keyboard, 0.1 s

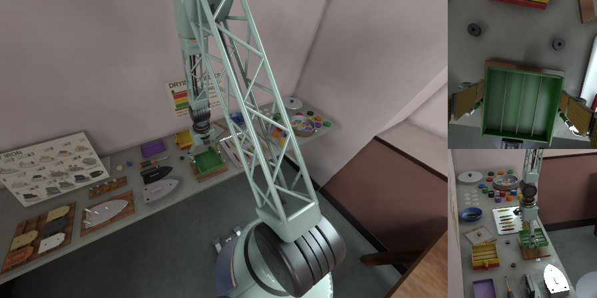R -117 757 599, 0 100 -1, 89 0 46, 147. Base. Head -28 49. Camera 838, 0 75 66, 100 0 0

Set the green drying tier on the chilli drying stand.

> f14 x8
